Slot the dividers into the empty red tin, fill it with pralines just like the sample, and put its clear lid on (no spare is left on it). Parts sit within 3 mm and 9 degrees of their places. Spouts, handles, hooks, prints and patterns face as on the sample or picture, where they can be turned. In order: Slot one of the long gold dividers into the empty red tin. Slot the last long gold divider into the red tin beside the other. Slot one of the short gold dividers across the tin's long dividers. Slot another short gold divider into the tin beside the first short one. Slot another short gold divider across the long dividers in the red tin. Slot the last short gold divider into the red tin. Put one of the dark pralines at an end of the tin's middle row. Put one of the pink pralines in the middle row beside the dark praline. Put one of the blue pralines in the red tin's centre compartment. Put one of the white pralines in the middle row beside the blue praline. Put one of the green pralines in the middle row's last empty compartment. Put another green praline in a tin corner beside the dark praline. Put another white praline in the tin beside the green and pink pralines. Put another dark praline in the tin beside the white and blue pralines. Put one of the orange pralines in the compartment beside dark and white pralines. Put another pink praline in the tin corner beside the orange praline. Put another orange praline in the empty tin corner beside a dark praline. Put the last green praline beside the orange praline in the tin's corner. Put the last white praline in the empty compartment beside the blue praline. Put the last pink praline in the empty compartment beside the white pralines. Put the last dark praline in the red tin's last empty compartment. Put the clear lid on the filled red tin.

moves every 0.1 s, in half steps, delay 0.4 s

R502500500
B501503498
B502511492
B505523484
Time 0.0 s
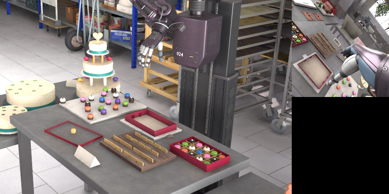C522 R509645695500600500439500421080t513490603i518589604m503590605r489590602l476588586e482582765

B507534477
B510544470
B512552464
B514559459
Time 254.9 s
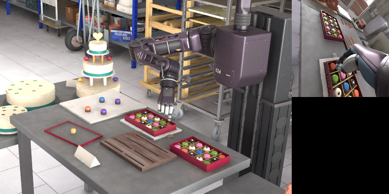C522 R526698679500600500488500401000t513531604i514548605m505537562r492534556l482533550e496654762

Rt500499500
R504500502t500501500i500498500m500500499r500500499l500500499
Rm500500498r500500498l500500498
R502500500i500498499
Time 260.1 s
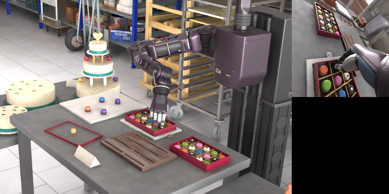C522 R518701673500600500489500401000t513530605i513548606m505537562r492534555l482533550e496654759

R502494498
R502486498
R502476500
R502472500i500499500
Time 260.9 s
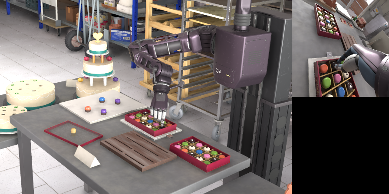C522 R519698674500600500489500401000t513530605i513548605m505537562r492534555l482533550e496652760

R502498500
hold
hold
R502490498
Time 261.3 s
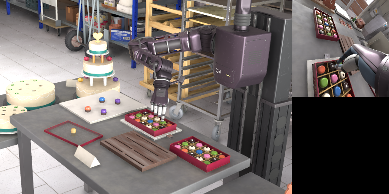C522 R519694674500600500489500401000t513530605i513548606m505537562r492534555l482533550e495651760

R502480498
hold
R502492500
hold
hold
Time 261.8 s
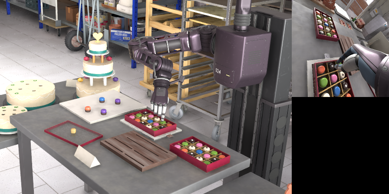C522 R519692674500600500489500401000t513530605i514548606m505537562r492534555l482533550e495650760

hold
Rt500499500i500502500m500500501
Rt499491502i500510502m499501508
Rt499476502i501524502m499510528
Rt500470500i503528501m499534540
Rt501474498i504526498m501546534
Rt501483498i503519497
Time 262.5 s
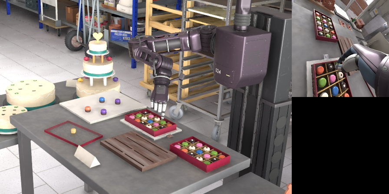C522 R519692674500600500489500401002t513529605i513551606m505537564r492534555l482533550e495649760

Rt500488497i504512497
Rt500491498i503507498m500512499
Ri502505498
Ri501502499
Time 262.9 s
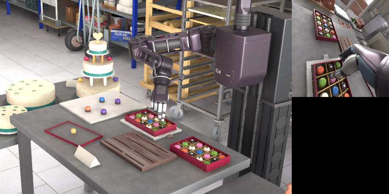C522 R519692674500600500489500401068t513499605i517581607m505577606r492534555l482533550e495649760

Rt500503501i500498500m500496500
R482498497500504500500t500512501i500485501m500487500
R454496492500510500500t500511501i500485501
R423496490500522500500t500512500i500487500m500488500e499486512
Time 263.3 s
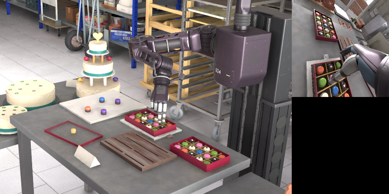C522 R519692674500600500489500401080t513490603i520588604m505589605r492534555l482533550e495649760

R403498489500532500500t500509499i500489500m500488500e498488508
R391500487498540500500t500511500i500488500m500488500e498490504
R387500488498542500500t500513500i500490500m500488500e498494496
R387498488500540502500i500495500m500495500e499500486
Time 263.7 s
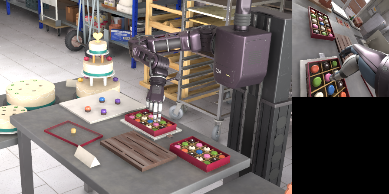C522 R510691673500600500481501402060t513502605i520574605m505576605r492534555l482533550e495648761

R387498486500540502500t500503500i500497500m500496500e499502476
R389500486500542502500t500503500e498500470
R387500486500542502500t500505499i500496499m500497499e496494460
R387498486500542502500t500502500i501500500m500499500
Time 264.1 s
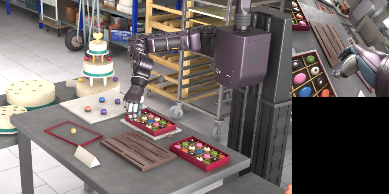C522 R488691671501600500456500410034t513515605i520562605m505562605r492534555l482533550e495647760

R387498486500542502500
R393498487500538502500i500502501
R399498489500536502500
R413500488500532502500
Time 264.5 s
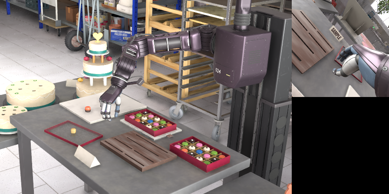C522 R465691669501600500432501427028t513519604i520559605m505560604r492534555l482533550e494646752

R425502490500528502500
R443508491500520504500
R458514492500512504500
R476524495
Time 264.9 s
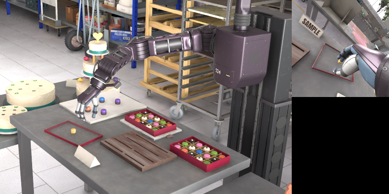C522 R444691667501600500416501446030t513518605i520561606m505560605r492534555l482533550e495646740

R492530496
R502524498
hold
hold
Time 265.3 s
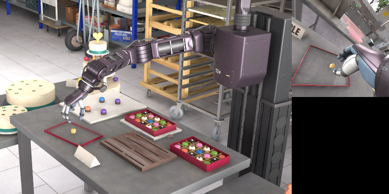C522 R434694666500600500411500454030t513518605i520561606m505560605r492534555l482533550e497646730

hold
R502498500
hold
R502506500
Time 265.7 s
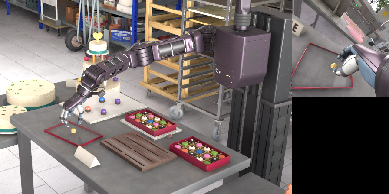C522 R434698666500600500411500454030t513518605i520561606m505560605r492534555l482533550e498648729

R502516500
R502522500
R502524500
R504520500
R502514500
R502506500
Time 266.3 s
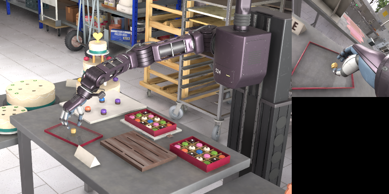C522 R434700666500600500411500454030t513518605i520561606m505560605r492534555l482533550e498649728

hold
hold
Rt500504500i500495500m500497501
Rt500506500i500493500m500496501
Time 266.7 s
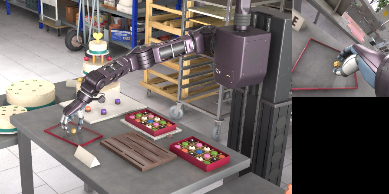C522 R434704666500600500411500454030t513518605i520561606m505560605r492534555l482533550e499651727

Ri500493500m500495500
Rt500505500i500493500m500494500
Rt500504500i500493500m500494500
Rt500504500i500493500m500494500
Rt500505500i500493500m500494500
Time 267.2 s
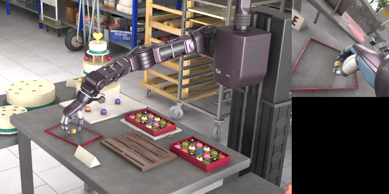C522 R434704666500600500411500454023t513522605i520556606m505558606r492534555l482533550e499651727

Rt500501500i500498499m500494499
Rt500502499i500497498m500498499
Rt500508498i499494498m500498498
Rt501512497i499493498m500497498r500500498l500500498
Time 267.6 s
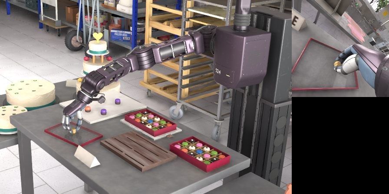C522 R434704666500600500411500454012t513525605i520550606m505551606r492534555l482533550e499651727

R504496500t501510498i499495499m500498499
R504490500m500497499r500500497
R502480500i498495498l500500498
R502470500m500496498r500500498
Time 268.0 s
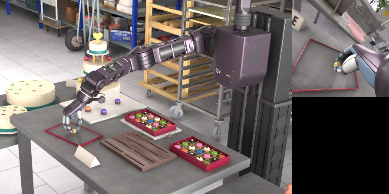C522 R434704666500600500411500454010t513525605i521548606m505549605r492534555l482533550e499651727

R502462500i498494498r500500498l500500498
R504456498t501509497r500500498
R504460498t501510497m500496498r500500498l500501498
R504466500t502511497i499493498r500501498e494478502
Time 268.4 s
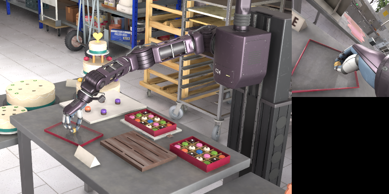C522 R434702666500600500411500454009t513526605i521548606m505549606r492534552l482533547e498650728

R502480500m500495498
R502490500r500501498l500501498
hold
hold
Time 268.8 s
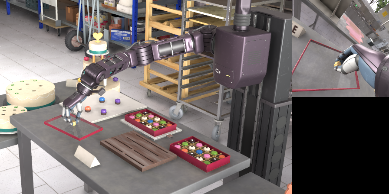C522 R434694666500600500411500454009t513526605i520548606m505549605r492534550l482533545e497646729

hold
Rr499501499
hold
R504496500
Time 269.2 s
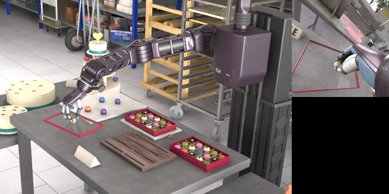C522 R434693666500600500411500454009t513526605i521547606m505549605r492535548l482535543e497645729

hold
hold
hold
R518492505
R537486510500502500500
